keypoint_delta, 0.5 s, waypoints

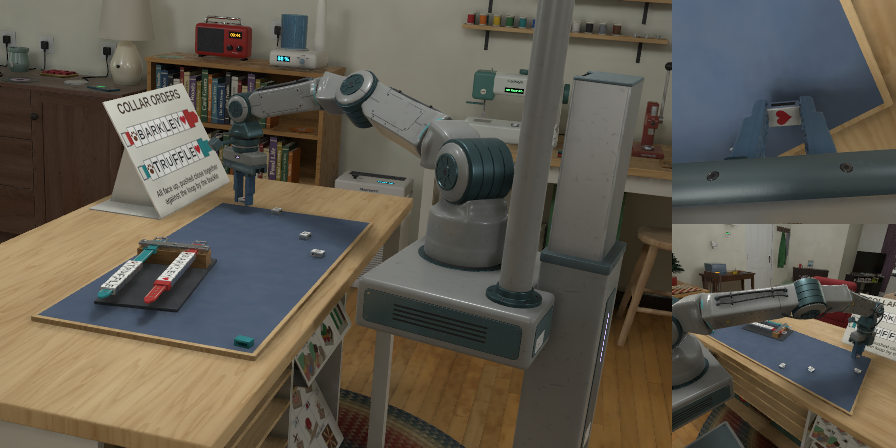R -190 554 2056, 1 100 1, -72 0 69, 27. Camera 601, 2 28 96, 100 -6 0

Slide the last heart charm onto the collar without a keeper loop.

R474461378496500508505500489
